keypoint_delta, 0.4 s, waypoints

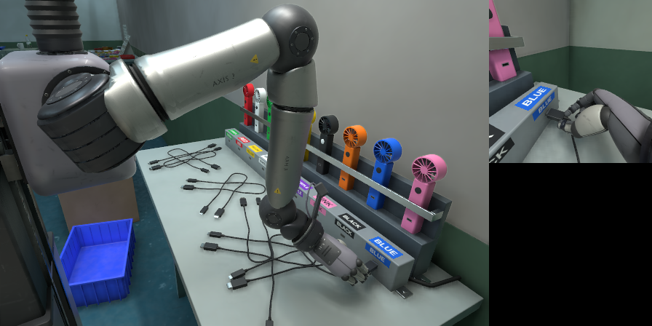R 229 431 436, 65 69 31, 43 0 -90, 3, tips 13 29 105, 13 52 106, 5 37 62, -8 33 55. Base. Camera 1269, 0 43 90, 100 -1 0

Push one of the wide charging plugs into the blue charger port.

R501501501503499496499499504t500500500i501495499m500500500r500500499 B500500500
